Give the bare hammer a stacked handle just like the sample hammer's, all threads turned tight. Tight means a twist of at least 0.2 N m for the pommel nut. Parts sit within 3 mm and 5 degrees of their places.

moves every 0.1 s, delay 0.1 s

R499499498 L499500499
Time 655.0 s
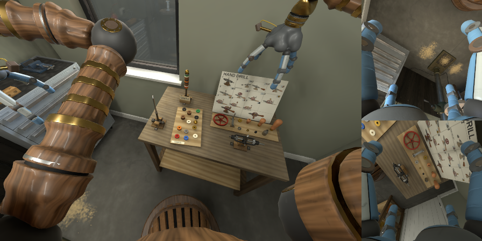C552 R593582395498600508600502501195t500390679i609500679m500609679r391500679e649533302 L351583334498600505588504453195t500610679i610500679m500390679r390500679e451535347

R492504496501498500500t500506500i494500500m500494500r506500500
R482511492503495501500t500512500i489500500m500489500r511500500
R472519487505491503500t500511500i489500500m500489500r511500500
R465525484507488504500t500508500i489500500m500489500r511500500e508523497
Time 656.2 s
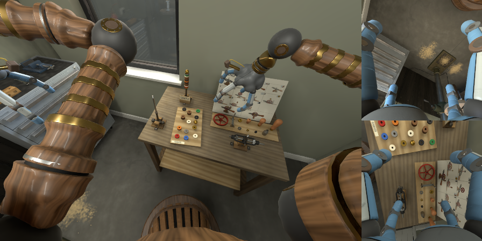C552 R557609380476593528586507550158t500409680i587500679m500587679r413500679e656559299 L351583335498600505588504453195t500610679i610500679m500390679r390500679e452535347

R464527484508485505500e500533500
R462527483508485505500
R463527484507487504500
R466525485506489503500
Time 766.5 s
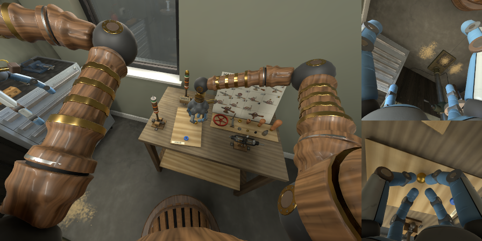C552 R523675396500600500444499417030t500472676i522500674m500522674r478500674e608563351 L351584334498600505588504453195t500610679i610500679m500390679r390500679e452537347

hold
Ri510500504r490500504
R500499499501497500500
R499498499501492500500
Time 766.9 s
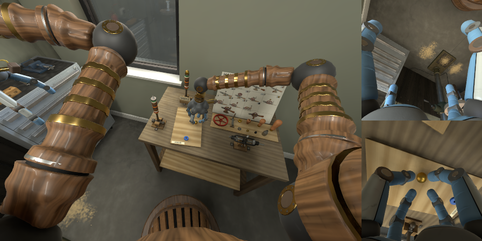C552 R523675396500600500444500417045t500467679i532500679m500532679r468500679e608563351 L351584334498600505588504453195t500610679i610500679m500390679r390500679e452537347

R499496498500488500500
R499495497500484500500
R499496497500482499500
R499497497500482499500e496498502
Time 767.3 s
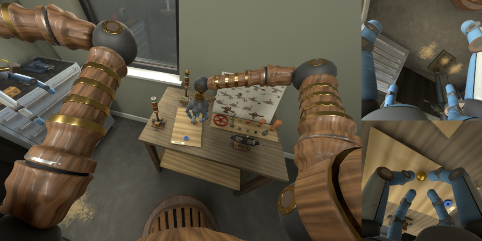C552 R522673395500600500463500407045t500467679i532500679m500532679r468500679e608563351 L351584334498600505588504453195t500610679i610500679m500390679r390500679e452537347

R499497496500482500500
R499498495500482500500
R500499496500482500500
R500501496500482500500e498500501
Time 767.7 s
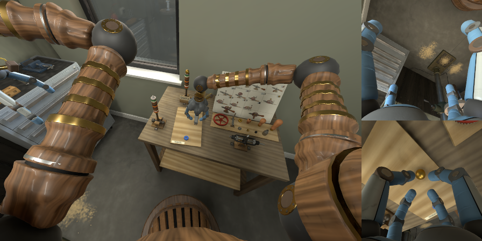C552 R522672394500600500490500401045t500467679i532500679m500532679r468500679e608561351 L351583334498600505588504453195t500610679i610500679m500390679r390500679e452536347

R500501496500482500500e498499501
R499501496500482500500e499503501
R499501496500482500500e499504501
R500502496500482500500e498503501
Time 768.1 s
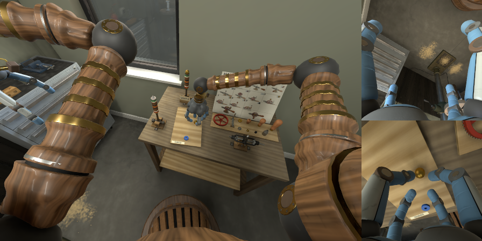C552 R522674393500600500517500402045t500467679i532500679m500532679r468500679e608562351 L351584334498600505588504453195t500610679i610500679m500390679r390500679e452537347

R500501496500482500500e498502501
R499499496500482500500e498501501
R499499496500482500500e498499501
R499499495501482500500
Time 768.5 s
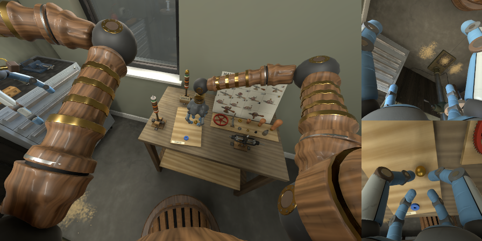C552 R522673391500600500544500410045t500467679i532500679m500532679r468500679e608560351 L351583334498600505588504453195t500610679i610500679m500390679r390500679e452536347

R499499496501483500500
R499501497500485500500
R500502499500490500500
R500501499500496500500
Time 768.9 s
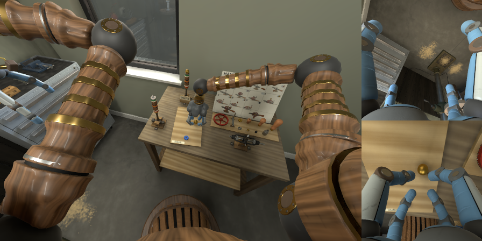C552 R521673390500600500564500424045t500467679i532500679m500532679r468500679e608559351 L351583334498600505588504453195t500610679i610500679m500390679r390500679e452536347

hold
R500499499
hold
R501499502
R502499507
R502499510
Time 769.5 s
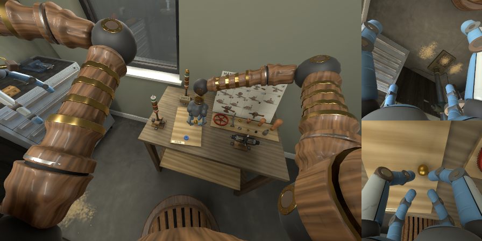C552 R522673391500600500566500425045t500467679i532500679m500532679r468500679e608560351 L351583334498600505588504453195t500610679i610500679m500390679r390500679e452536347

R502499511
R502499509
Re496500502
R500499500 Le501498500
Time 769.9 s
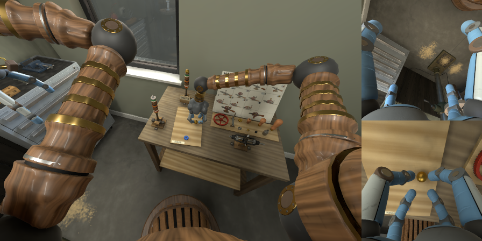C552 R523673395500600500566500425045t500467679i532500679m500532679r468500679e608561351 L351583334498600505588504453195t500610679i610500679m500390679r390500679e452536347

hold
hold
R500509499t500506500i495500500m500495500r505500500
R500516499
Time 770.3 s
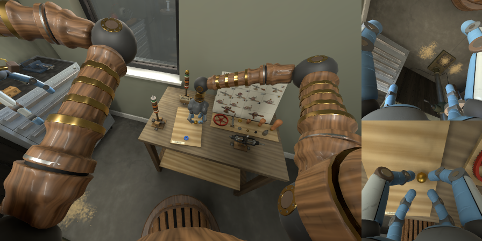C552 R523674396500600500566500425045t500467679i532500679m500532679r468500679e607560352 L351583334498600505588504453195t500610679i610500679m500390679r390500679e452535347

R499518499t500506500i495500500m500495500r505500500
R499514499500500500500t500506500i495500500m500495500r505500500
R500508499t500506500i495500500m500495500r505500500
R500504498t500506500i495500500m500494500r505500500
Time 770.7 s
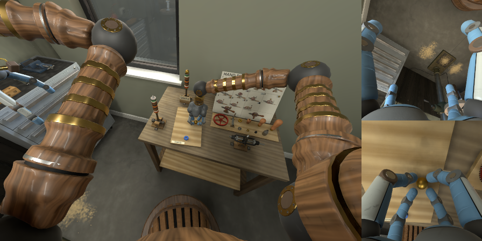C552 R522681396500600500566500425032t500475679i527500679m500527679r473500679e606565352 L351583334498600505588504453195t500610679i610500679m500390679r390500679e452535347

R500502498t500506500i494500500m500494500r506500500
Rt500506500i494500500m500494500r506500500
R500500499t500501499i497500500m500499499r506500500
Rt500505497i495500497m500493496r505500497
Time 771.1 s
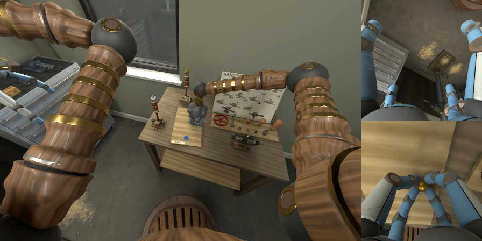C552 R523682396500600500566500425022t500480681i522500680m500522680r479500680e606566352 L351583334498600505588504453195t500610679i610500679m500390679r390500679e452535347

Rt500508495i490500494m500489494r509500494
R500499499t500509496m500488494r509500494
R499493499t500508496
R496485499500499500500m500489495
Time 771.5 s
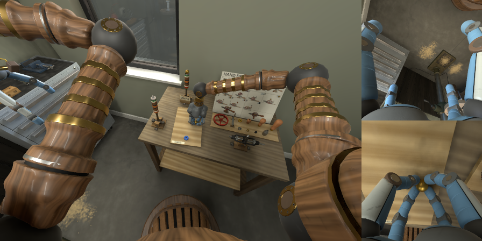C552 R523682396500600500566500425021t500481679i521500679m500522679r480500679e606566352 L351583334498600505588504453195t500610679i610500679m500390679r390500679e452535347

R488474500500498500500e492486504
R480465500500497500500e485482507
R473461501500497500500e482483508
R468462500500497500500e478484509
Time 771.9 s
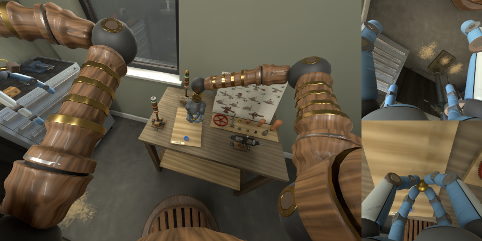C552 R518673396500600500568500426021t500481679i521500679m500522679r480500679e604560353 L351583334498600505588504453195t500610679i610500679m500390679r390500679e452535347

R465462501500496500500e474483510
R464464500500496500500
R464464500500496500500
R464464500500495500500e469487509
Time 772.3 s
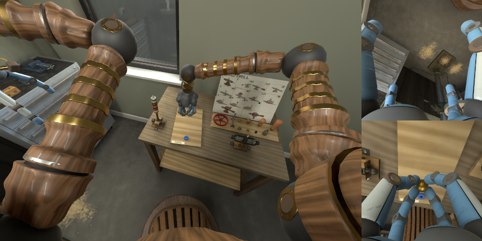C552 R503656396500600500572500430021t500481679i521500679m500522679r480500679e594552357 L351583334498600505588504453195t500610679i610500679m500390679r390500679e452535347

R465463500500495500500e468485508
R465463500500496500500e471487506
R466463499500496500500e471487505
R466463499500496500500e468488505
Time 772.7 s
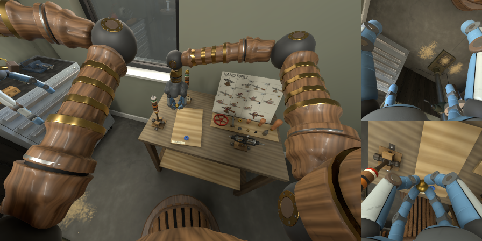C552 R488640397500600500576500435021t500481679i521500679m500522679r480500679e582545360 L351583334498600505588504453195t500610679i610500679m500390679r390500679e452535347

R466462499500496500500e468489504
R465464498500496500500e467490503
R463465498500496500500e465490502
R463469498500496500500e464492501
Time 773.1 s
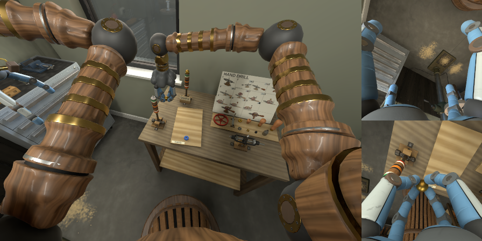C552 R472624397500600500580500440021t500481679i521500679m500522679r480500679e569539361 L351583334498600505588504453195t500610679i610500679m500390679r390500679e452535347

R465479498e466497501
R471489499501498500500e470501501
R484496499
hold
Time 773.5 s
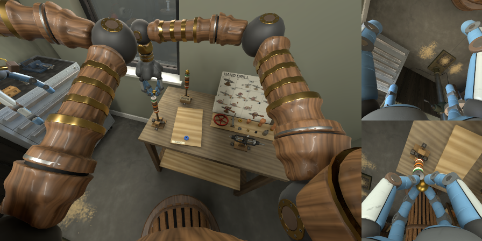C552 R457615397501600500583499444021t500481679i521500679m500522679r480500679e555536361 L351584334498600505588504453195t500610679i610500679m500390679r390500679e453535347

R501499499500500501500
hold
hold
R501501499500499500500
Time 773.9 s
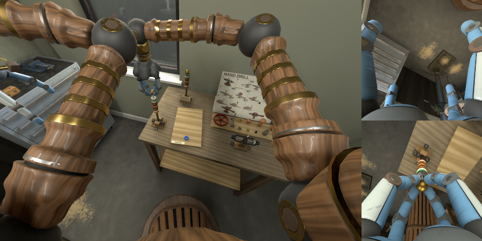C552 R456615397500600500583500444021t500481679i521500679m500522679r480500679e553536361 L351583334498600505588504453195t500610679i610500679m500390679r390500679e452535347

R501504499500498500500
R501505499501498500500
R501505499501498501500
R501504499500498501500
